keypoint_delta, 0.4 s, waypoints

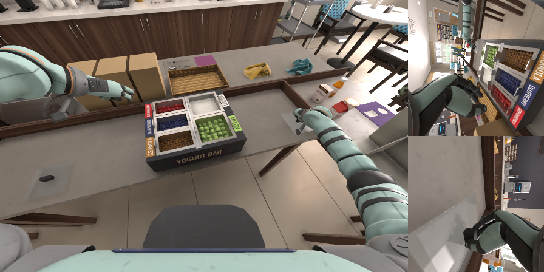R 523 563 488, 59 79 17, -28 0 96, 12, tips 13 27 105, 18 51 105, 3 51 106. L -260 296 346, -12 82 56, -98 0 -21, 14, tips 13 -26 105, 20 -53 105, 5 -52 105. Base. Head 0 50. Camera 606, 0 83 56, 100 0 0

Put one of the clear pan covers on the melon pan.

R499359500497500513503500490t500508498i500495499m500497498 L500500500495500498504500500t500500500i500500500m500500500 B500500500 E500500
